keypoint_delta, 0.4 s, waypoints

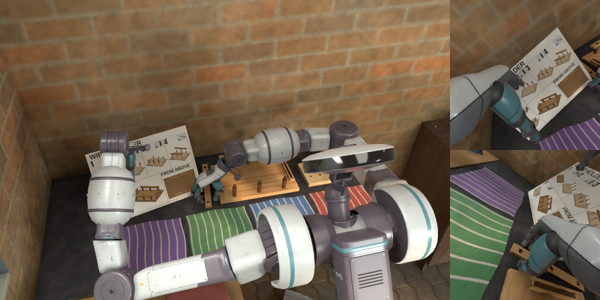R -81 1240 1191, 0 100 0, -100 0 -9, 37, tips 21 29 153, 30 87 154, 6 87 154. L -363 1015 1123, 0 100 0, 22 0 -97, 119, tips 21 14 152, 30 -130 154, 6 -130 154. Base. Camera 1261, -1 63 77, 100 1 0

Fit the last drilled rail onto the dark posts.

R500501500495499500504499500t500503500i500498500m500497500
